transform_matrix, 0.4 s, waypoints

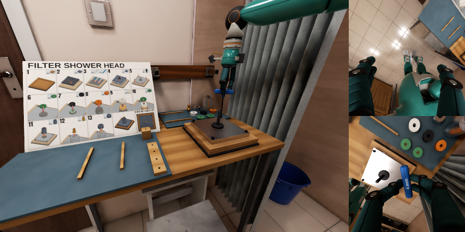R 320 -594 159, 2 1 -100, 3 -100 -1, 10, tips 0 -14 145, 12 13 146, -12 15 146. L 341 184 389, 0 -7 -100, 4 -100 7, 126, tips 0 75 145, 12 -74 147, -12 -74 147. Base. Head -52 22. Camera 165 -73 250, 58 -73 -37, -78 -62 0
right matrix: 0.999 0.033 0.021 0.320 0.033 -0.999 0.010 -0.594 0.022 -0.010 -1.000 0.159; gripper: 0.010; thumb: 0.000 -0.014 0.145; index: 0.012 0.013 0.146; middle: -0.012 0.015 0.146
left matrix: 0.999 0.043 -0.001 0.341 0.043 -0.996 -0.073 0.184 -0.004 0.072 -0.997 0.389; gripper: 0.126; thumb: 0.000 0.075 0.145; index: 0.012 -0.074 0.147; middle: -0.012 -0.074 0.147
base: 0.000 0.000 0.000
head: -0.900 0.383

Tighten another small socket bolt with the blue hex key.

right matrix: 0.557 0.830 0.025 0.320 0.830 -0.557 0.012 -0.589 0.024 0.014 -1.000 0.159; gripper: 0.000; thumb: 0.000 0.006 0.136; index: 0.012 0.000 0.141; middle: -0.012 -0.004 0.137
left matrix: 0.999 0.043 -0.002 0.342 0.043 -0.996 -0.073 0.184 -0.005 0.072 -0.997 0.389
